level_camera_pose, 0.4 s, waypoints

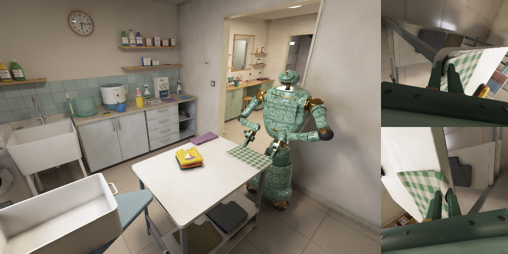R 497 824 1442, -53 74 -41, 58 67 47, 12. L 660 822 1232, -54 73 -41, -57 -68 -46, 13. Base. Camera 1637, -1 40 92, 100 2 0
R624706611447574459558567547012 L665705558446573459443432454013 B500500500

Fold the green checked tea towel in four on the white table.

R624706611447574459558567547008 L665705558446574459443432454008
